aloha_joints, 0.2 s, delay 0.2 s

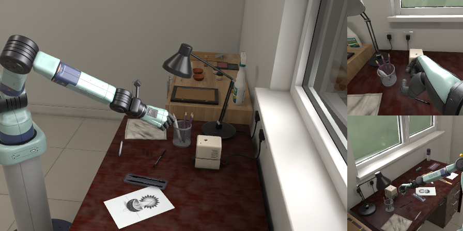R joints 1 47 52 95 5 5 -1, 471 476 904, -26 57 -78, 84 53 10, 10, tips 17 29 106, 18 65 107, 6 44 74, -10 41 66, -21 40 59. Camera 1476 -326 1620, -68 57 -47, 63 77 3
[0.019, 0.819, 0.905, 1.664, 0.079, 0.088, -0.014, 0.10, 0.017, 0.029, 0.106, 0.018, 0.065, 0.107, 0.006, 0.044, 0.074, -0.010, 0.041, 0.066, -0.021, 0.040, 0.059]

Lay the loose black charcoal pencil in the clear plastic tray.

[-0.340, 0.692, 0.412, 1.656, 0.044, 0.106, 0.079, 0.08, 0.017, 0.030, 0.106, 0.018, 0.062, 0.107, 0.006, 0.044, 0.074, -0.010, 0.041, 0.065, -0.021, 0.040, 0.059]
